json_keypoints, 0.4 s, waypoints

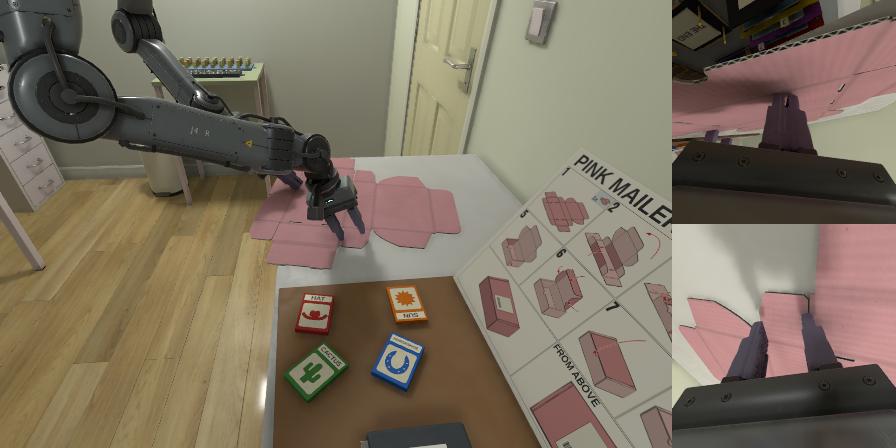R 415 -221 26, 42 0 -91, -89 21 -41, 39. L 317 15 22, 69 -25 -68, 58 76 30, 3. Base. Camera 269 -838 495, 15 80 -58, 98 -18 0
{"right": {"points": [364.8, -220.6, 134.9, 441.3, -226.9, 38.0, 388.8, -214.3, 13.8]}, "left": {"points": [234.2, 45.7, 103.5, 323.1, 23.7, 25.1, 310.0, 6.5, 18.3]}, "base": [0.0, 0.0, 0.000]}

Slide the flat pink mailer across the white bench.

{"right": {"points": [363.4, -220.0, 143.5, 455.7, -230.7, 52.7, 366.9, -209.5, 14.1]}, "left": {"points": [225.0, 47.3, 112.6, 320.9, 34.8, 37.6, 292.1, 0.5, 21.6]}, "base": [-0.1, 0.0, 0.000]}
